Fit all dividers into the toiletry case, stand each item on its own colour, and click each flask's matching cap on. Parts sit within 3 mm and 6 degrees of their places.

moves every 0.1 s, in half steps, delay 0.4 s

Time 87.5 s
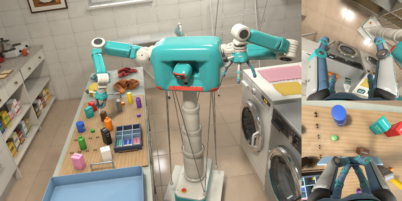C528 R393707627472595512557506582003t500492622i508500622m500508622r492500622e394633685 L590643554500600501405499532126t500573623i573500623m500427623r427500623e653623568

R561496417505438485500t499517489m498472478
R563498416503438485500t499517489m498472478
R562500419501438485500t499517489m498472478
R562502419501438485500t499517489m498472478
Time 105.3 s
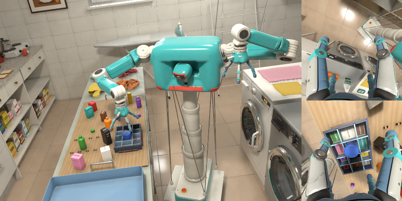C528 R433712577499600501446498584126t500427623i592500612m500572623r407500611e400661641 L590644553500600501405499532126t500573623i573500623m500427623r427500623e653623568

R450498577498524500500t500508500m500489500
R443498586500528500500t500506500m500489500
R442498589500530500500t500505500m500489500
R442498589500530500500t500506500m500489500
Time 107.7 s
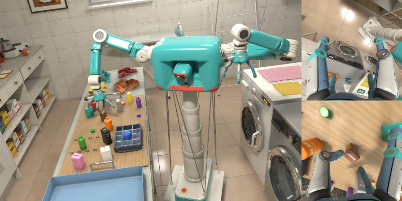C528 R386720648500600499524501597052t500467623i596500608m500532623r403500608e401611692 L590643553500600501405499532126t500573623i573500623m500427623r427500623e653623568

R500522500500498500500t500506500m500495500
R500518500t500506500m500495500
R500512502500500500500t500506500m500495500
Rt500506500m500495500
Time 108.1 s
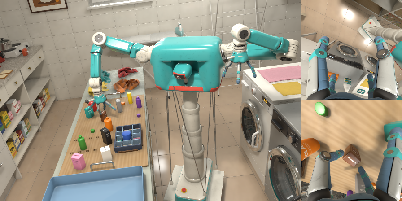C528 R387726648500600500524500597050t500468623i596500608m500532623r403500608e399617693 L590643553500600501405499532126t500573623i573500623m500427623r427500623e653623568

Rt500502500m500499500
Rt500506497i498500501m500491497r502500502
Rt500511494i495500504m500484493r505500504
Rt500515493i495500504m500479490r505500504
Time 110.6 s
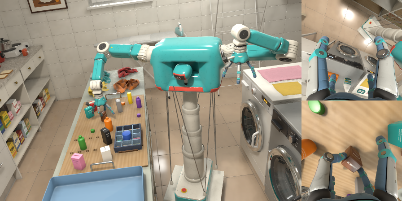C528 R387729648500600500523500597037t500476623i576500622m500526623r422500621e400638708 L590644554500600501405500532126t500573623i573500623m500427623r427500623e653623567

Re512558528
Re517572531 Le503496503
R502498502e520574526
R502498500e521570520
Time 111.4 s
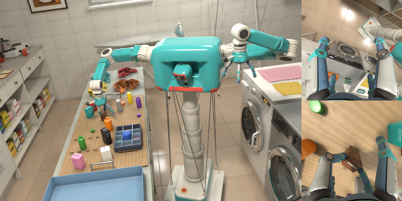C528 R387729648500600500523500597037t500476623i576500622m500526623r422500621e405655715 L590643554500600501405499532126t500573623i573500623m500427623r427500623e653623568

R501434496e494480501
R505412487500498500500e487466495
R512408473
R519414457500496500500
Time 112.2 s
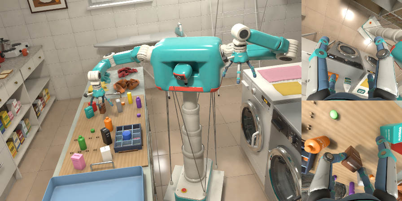C528 R389707642499600500521500598037t500476623i576500622m500526623r422500621e404658713 L590643554500600501405500532126t500573623i573500623m500427623r427500623e653623568

R536486412500492500500
R536492414500492500500
R536496414498492500500
R539496409498492500500e494536401
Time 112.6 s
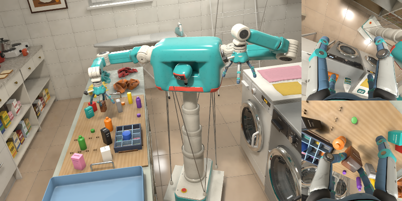C528 R397698624499600501515500599037t500476623i576500622m500526623r422500621e396650696 L590644553500600501405500532126t500573623i573500623m500427623r427500623e653623568

R541496407500492500500e499522396
R538496405500490500500e506518398
R538498405498490500500e512508399
R539502407498490500500e519510403
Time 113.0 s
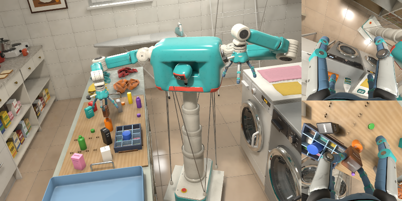C528 R404698605499600501510499600037t500476623i576500622m500526623r422500621e393655675 L590644554500600501405500532126t500573623i573500623m500427623r427500623e653623568

R538508412498492500500e523504411
R535518418498492500500e525502421
R529524430498494500500
R524532443498496500500
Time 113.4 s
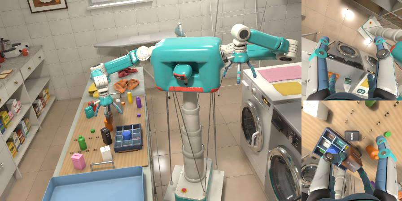C528 R412698584499600501503499600037t500476623i576500622m500526623r422500621e396658652 L590643553500600501405500532126t500573623i573500623m500427623r427500623e653623568

R519540457498496500500
R514548470500496500500
R508550482
R505544493
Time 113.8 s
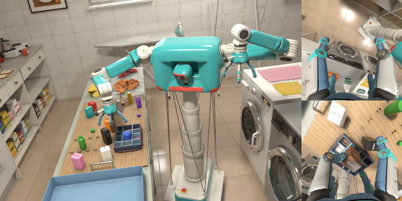C528 R419704568499600500498500600037t500476623i576500622m500526623r422500621e402660637 L590644553500600501405500532126t500573623i573500623m500427623r427500623e653623568

R502534500
R500516502498500500500
R500502502
hold
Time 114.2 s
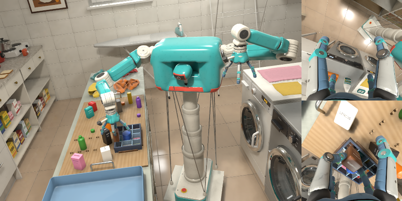C528 R421715563499600501496499600037t500476623i576500622m500526623r422500621e405665633 L590644553500600501405499532126t500573623i573500623m500427623r427500623e653623568

hold
R500500502
R502504502
R503508503
R503510503
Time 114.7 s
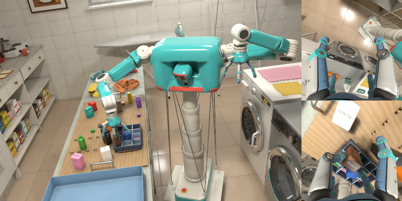C528 R421718563499600500496500600037t500476623i576500622m500526623r422500621e406666633 L590644553500600501405499532126t500573623i573500623m500427623r427500623e653623568

R500514502
R500520502
R500524502
R500526502
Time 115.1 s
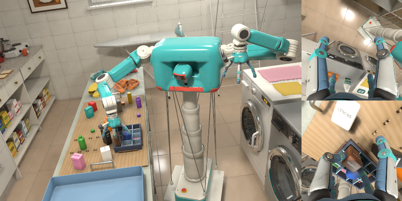C528 R421720563499600500496500600037t500476623i576500622m500526623r422500621e406667633 L590644553500600501405499532126t500573623i573500623m500427623r427500623e653623568

R500522500
R500516502
R500508502
hold
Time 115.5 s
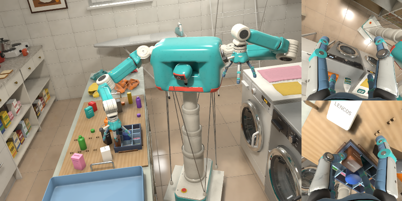C528 R421725563499600500496500600037t500476623i576500622m500526623r422500621e407669634 L590644553500600501405499532126t500573623i573500623m500427623r427500623e653623568

hold
hold
Rt500507498m500489496
Rt500501500m500499500
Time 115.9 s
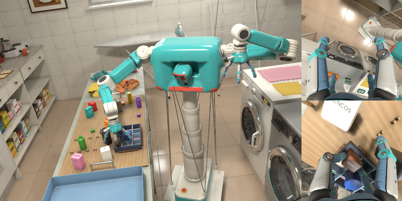C528 R421728563499600500496500600037t500476623i576500622m500526623r422500621e407670634 L590644553500600501405499532126t500573623i573500623m500427623r427500623e653623568

Rt500499500m500501500
Rt500498500m500503500
Rt500497500m500503500
Rt500495500i506500497m500504500r495500497
Ri511500494r489500494
Rt500497500i512500493r486500491
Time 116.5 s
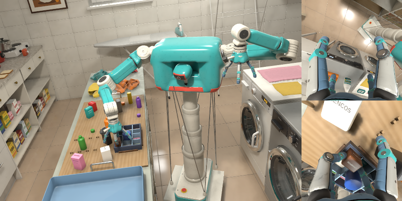C528 R421728563499600500496500600041t500474623i576500622m500528623r422500621e407670634 L590644553500600501405499532126t500573623i573500623m500427623r427500623e653623568

Ri511500493
Ri509500493r493500495
Ri508500494r496500496
Rr497500497
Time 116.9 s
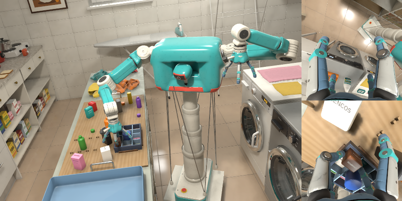C528 R421728563499600500496500600049t500469623i585500617m500531623r412500616e407670634 L590644553500600501405499532126t500573623i573500623m500427623r427500623e653623568

Rr497500497
Ri501500499
R500482502r494500495
R499456504
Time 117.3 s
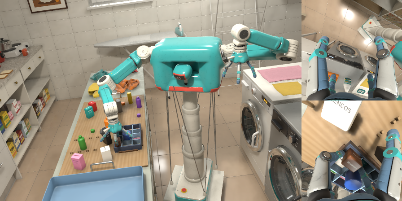C528 R421728563499600500496500600050t500468623i596500609m500532623r408500612e407670634 L590644553500600501405499532126t500573623i573500623m500427623r427500623e653623568

R490436521500504500500r497500497
R478428548500508500500r498500498
R465440571500512500500
R456466588500514498500
R454484596502516498500
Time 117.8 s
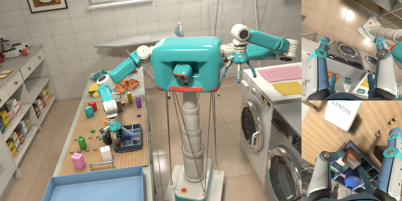C528 R421722563499600500496500600050t500468623i596500609m500532623r404500609e405667635 L590644553500600501405499532126t500573623i573500623m500427623r427500623e653623568

R452494599502516500500
R452498597500516500500
R452498599500516500500
R452496599500516500500
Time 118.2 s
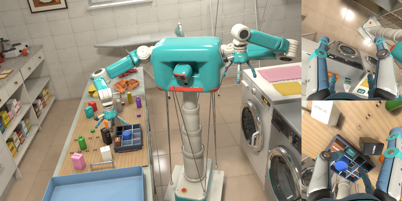C528 R413712580499600500506500600050t500468623i596500609m500532623r405500610e396660653 L590644553500600501405499532126t500573623i573500623m500427623r427500623e653623568

R450496599500516500500
R450498599500516500500
R452498599500516498500
R450498599500516498500
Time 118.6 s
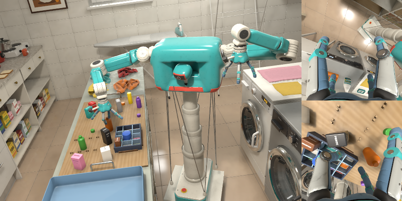C528 R402712601499600500518500598050t500468623i596500608m500532623r405500610e392649675 L590644553500600501405499532126t500573623i573500623m500427623r427500623e653623568

R450498599500516500500
R452498597500516500500
R452496597500516500500
R448496598500516502500
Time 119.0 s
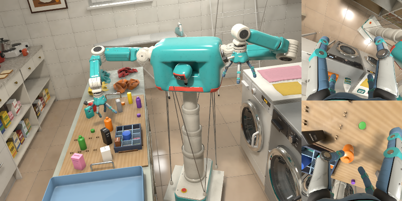C528 R392712623500600499530501595050t500468623i596500608m500532623r405500610e396627691 L590643553500600501405500532126t500573623i573500623m500427623r427500623e653623568

R448496600500516502500
R450496597500516500500
R450496599500516500500
R452498599500514500500
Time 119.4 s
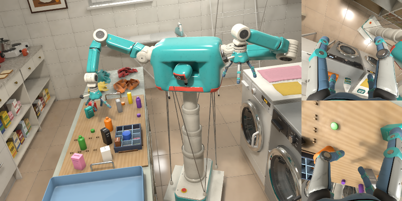C528 R381712644500600500541500591050t500468623i596500608m500532623r405500610e404605690 L590644553500600501405499532126t500573623i573500623m500427623r427500623e653623568

R452500599502514500500
R455508592502514500500
R461518582500514500500
R471526564500510500500
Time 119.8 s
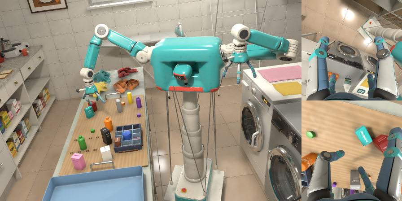C528 R370712666500600499552500585050t500468623i596500608m500532623r405500610e407601692 L590644553500600501405499532126t500573623i573500623m500427623r427500623e653623568

R485532536
R495528515502502502500
R499512504
hold
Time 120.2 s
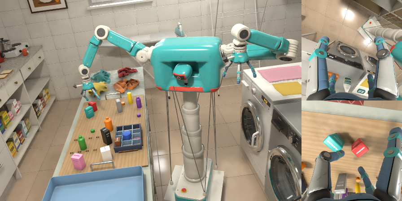C528 R361715684500600499561500579050t500468623i596500608m500532623r405500610e405606695 L590643554500600501405499532126t500573623i573500623m500427623r427500623e653623568

hold
hold
hold
hold
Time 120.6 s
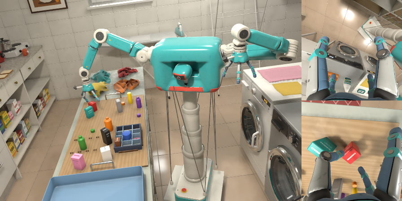C528 R360719687500600500562500578050t500468623i596500608m500532623r405500610e404609696 L590644553500600501405499532126t500573623i573500623m500427623r427500623e653623568

hold
R500498500
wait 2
R502512500498500498500
R503526497
R502530500500500498500
R500528500500500498500t500505500m500496500r498500499
R502526500m500495500
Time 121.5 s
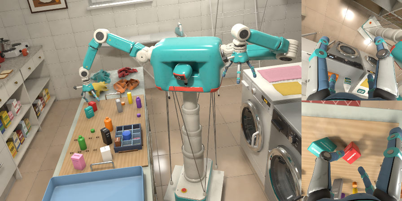C528 R360720687500600500562500578050t500468623i596500608m500532623r405500610e403610696 L590643553500600501405499532126t500573623i573500623m500427623r427500623e653623568

R502522502t500506500m500495500
R500512502t500506500m500495500
Rt500506500m500495500
Rt500501500m500499500
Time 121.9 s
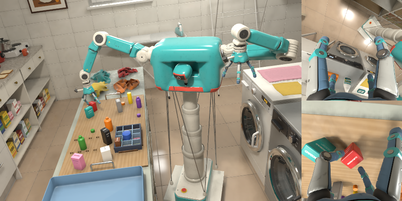C528 R360726687501600499562500578046t500471623i596500608m500530623r405500609e401615696 L590643553500600501405499532126t500573623i573500623m500427623r427500623e653623568

Rt500505498i499500501m500492497r501500501
Rt500511495i495500504m500484493r504500504
R500498500t500514493m500479491r505500504
Ri495500504r505500504
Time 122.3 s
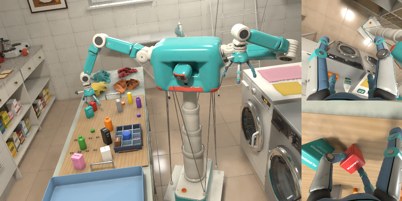C528 R360729687501600499562500578038t500476624i596500609m500527624r404500608e400616696 L590644553500600501405499532126t500573623i573500623m500427623r427500623e653623568

Rt500514494i495500504r505500504
Ri495500504r505500504e502502508
Ri494500504r506500504
R502480498i494500504r506500504
R504454499i494500504r505500503
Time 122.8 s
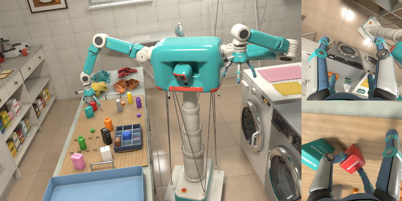C528 R360729687501600499562500578035t500477623i591500613m500525623r409500613e400616696 L590643553500600501405500532126t500573623i573500623m500427623r427500623e653623568

R513430485500504500500i494500503r505500503
R529418467500508500500e536440516
R546426449500514500500i496500502r504500502
R557444432500518500500i496500502
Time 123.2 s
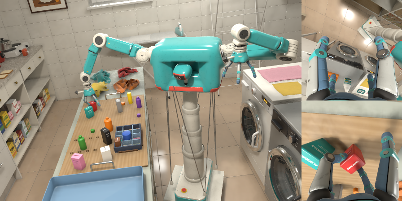C528 R360726687501600499562500578035t500477623i584500617m500525623r415500617e402613697 L590643554500600501405500532126t500573623i573500623m500427623r427500623e653623568

R565466424500522500500
R568480419500522500500t500513494i497500501r503500501
R568490417500522498500
R570494417500524498500
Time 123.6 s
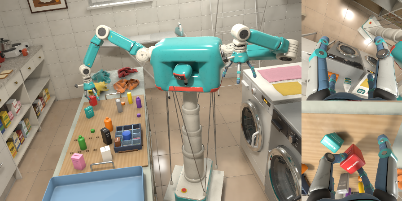C528 R368711678501600499568500573035t500477623i579500620m500525623r420500620e410601699 L590643554500600501405500532126t500573623i573500623m500427623r427500623e653623568

R570496417500524500500
R572498416500524500500
R572498418500524498500
R572498418500524498500
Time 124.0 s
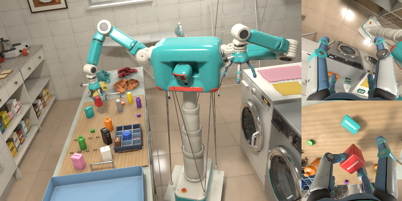C528 R382707660501600500579500562035t500477623i575500622m500525623r423500621e411597694 L590644553500600501405500532126t500573623i573500623m500427623r427500623e653623568

R572498420500524500500
R571498425500522500500
R572496427500522498500e444652506
R574496426498524498500e451678484
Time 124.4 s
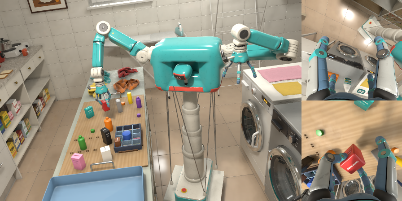C528 R398707642500600501588500547035t500477623i575500622m500525623r424500621e406602690 L590644553500600501405500532126t500573623i573500623m500427623r427500623e653623568

R580496429500524500500e465664442
R587496431500522500500
R592500436500520500500e498606398
R593504447502522500500e509582393
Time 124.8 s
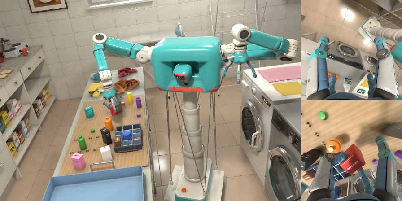C528 R414707625500600500595500532035t500477623i575500622m500525623r424500621e395632689 L590644554500600501405499532126t500573623i573500623m500427623r427500623e653623568

R583514459502520500500
R567528469500514500500
R545536480500510500500
R525538490
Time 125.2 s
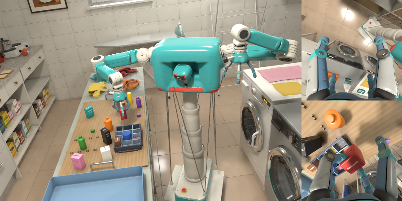C528 R432707610500600500599500515035t500477623i575500622m500525623r424500621e393657668 L590643553500600501405499532126t500573623i573500623m500427623r427500623e653622568

R508528500
R503512503
hold
R500498500
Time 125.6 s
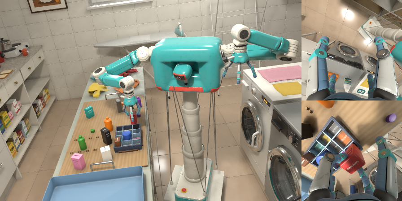C528 R445714604500600500600500505035t500477623i575500622m500525623r424500621e397668657 L590644553500600501405500532126t500573623i573500623m500427623r427500623e653623568

hold
R500500502
R500504502498502500500
R498506500
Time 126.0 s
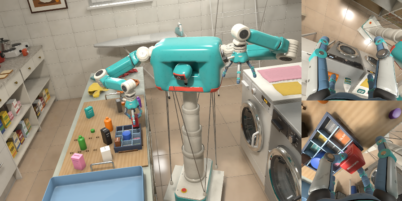C528 R445717604500600500600500505035t500477623i575500622m500525623r424500621e398669658 L590643553500600501405499532126t500573623i573500623m500427623r427500623e653623568

R498508500498500500500
R498510500
R500516502
R500522502
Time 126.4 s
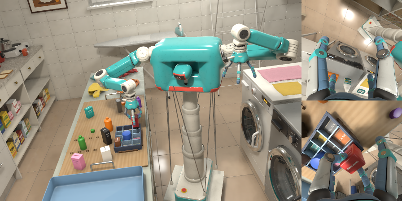C528 R445718604500600499600500504035t500477623i575500622m500525623r424500621e398669658 L590644553500600501405499532126t500573623i573500623m500427623r427500623e653623568

R500528502
R500528502
R500522502
R500514500
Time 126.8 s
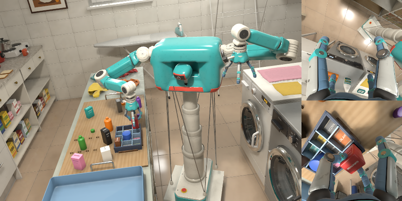C528 R445722604499600499600501505035t500477623i575500622m500525623r424500621e398671659 L590644553500600501405499532126t500573623i573500623m500427623r427500623e653623568

hold
hold
hold
R500498502t500507497m500489496
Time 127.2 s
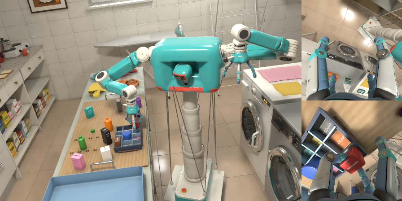C528 R445727604499600499600501505035t500477623i575500622m500525623r424500621e399674660 L590644553500600501405499532126t500573623i573500623m500427623r427500623e653623568

Rt500499500m500499500
Rt500499500m500501500
Rt500498500m500503500
Rt500497500m500504500
Rt500494500i506500497m500505500r494500497
Ri511500494m500503500r489500494
Ri515500491r488500493
Ri513500492r489500493
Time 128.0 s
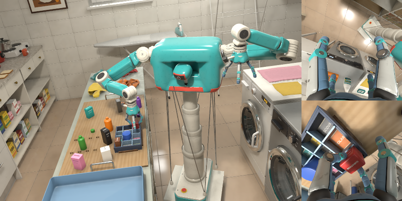C528 R445728604499600499600501505040t500475623i575500622m500528623r424500621e399674660 L590644553500600501405499532126t500573623i573500623m500427623r427500623e653623568

Ri510500493r491500493
Ri506500495r493500494
Ri504500497r495500496
R500484502i503500498
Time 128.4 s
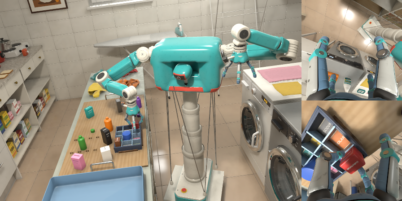C528 R445728604499600499600501505049t500469623i587500615m500531623r413500616e399674660 L590644553500600501405499532126t500573623i573500623m500427623r427500623e653623568

R497460503
R482442512500504500500t500501500m500498500
R463432529498510500500t500506499i499500501m500492498r501500501
R442438544498516500500t500501500i499500500m500498500r501500500
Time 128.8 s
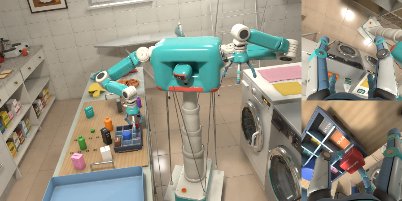C528 R445728604500600499600501505049t500469623i596500609m500531623r404500609e399673660 L590644553500600501405499532126t500573623i573500623m500427623r427500623e653623568

R428456553498518500500t500506498i499500501m500491497r501500501
R421474559498520500500t500499500i501500499m500501501r499500499
R417484559500522500500t500504499i501500499m500495499r499500499
R417490559500522500500t500498501i502500498m500503502r498500498e511372575
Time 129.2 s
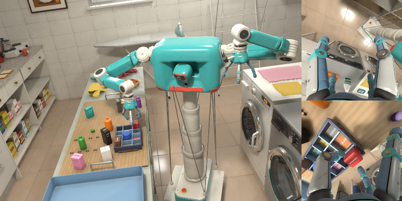C528 R439715608499600498600501500042t500472623i596500609m500527622r404500609e394662668 L590644553500600501405499532126t500573623i573500623m500427623r427500623e653623568

R417496561498522502500m500503501r498500498e524348554
R417498559498520502500t500498501i503500497
R417496559498520500500r497500497
R415496558496520501500
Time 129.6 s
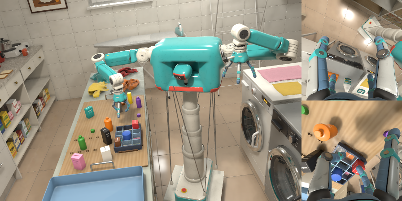C528 R422710620499600498599501484036t500474622i594500610m500524622r406500610e394638688 L590643554500600501405499532126t500573623i573500623m500427623r427500623e653623568

R415496558497520503500
R415496560497522503500i503500497r498500498
R415496560498522500500
R417496559498520500500
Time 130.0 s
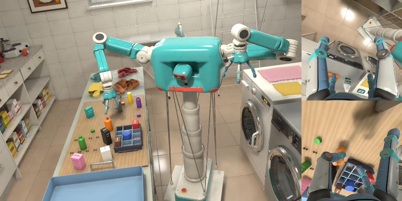C528 R404710634498600497595501469042t500472623i594500610m500527623r406500610e403607689 L590643553500600501405499532126t500573623i573500623m500427623r427500623e653623568

R417498561498520500500
R417502561498520500500
R421506559498520500500
R428512553498518500500
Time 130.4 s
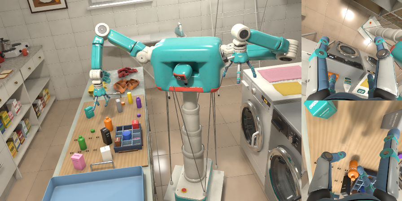C528 R385710646497600495589501454042t500472623i594500610m500528623r406500611e407600690 L590643553500600501405499532126t500573623i573500623m500427623r427500623e653623568

R439518546498514500500
R454522535500510500500
R474526520500506500500
R490522510500504502500
